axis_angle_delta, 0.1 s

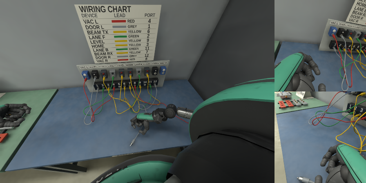R 256 -133 75, -24 53 -81, 92 40 -1, 12, tips 17 28 106, 17 66 108, 6 44 74, -10 40 66, -22 39 60. L 481 289 224, -22 -73 -65, -97 24 5, 11, tips 18 -28 106, 17 -65 108, 6 -43 74, -10 -40 66, -21 -39 60. Base. Head -28 45. Camera 79 -38 595, 61 -33 -72, -47 -88 1

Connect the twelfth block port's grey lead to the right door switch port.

right position: -0.4 0.7 -2.6; rotation: -0.81 -0.48 0.35 1.9; gripper: 1.1; index: 0.0 0.0 0.0; middle: 0.0 0.0 0.0; ring: 0.0 0.0 0.0; little: 0.0 0.0 0.0
left gripper: 1.2; thumb: 0.0 0.1 0.1; index: 0.0 0.0 0.0; middle: 0.0 0.0 0.0; ring: 0.0 0.0 -0.1; little: 0.0 0.0 0.0
base: 0.0 0.0 0.0
head: 0.2 0.0
